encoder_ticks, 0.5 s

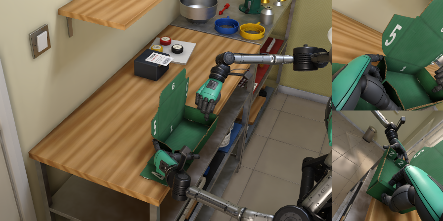R joints 50 42 -46 93 95 -62 -53, 510 -86 880, 8 23 -97, 15 96 24, 0, tips 16 37 123, 16 56 124, 7 45 66, -10 42 59, -21 41 53. L joints 33 38 -32 78 118 -43 -3, 568 119 873, -11 -94 -33, -99 13 -2, 96, tips 23 34 111, 23 -124 115, 6 -44 74, -9 -40 65, -19 -38 57. Torso joints 249. Base. Camera 253 1206 1863, 25 -77 -59, -95 -32 2
2616,2528,1519,3106,3124,1339,1441,0,16,37,123,16,56,124,7,45,66,-10,42,59,-21,41,53,2420,2484,1688,2935,3389,1556,2013,96,23,34,111,23,-124,115,6,-44,74,-9,-40,65,-19,-38,57,249,0,0,2048

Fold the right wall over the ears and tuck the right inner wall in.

2521,2517,1604,3069,3266,1381,1285,0,20,63,110,21,33,112,7,45,65,-10,43,57,-21,41,52,2421,2459,1690,2889,3407,1525,1986,88,24,31,113,23,-115,121,6,-44,74,-10,-40,66,-22,-39,60,248,0,0,2048
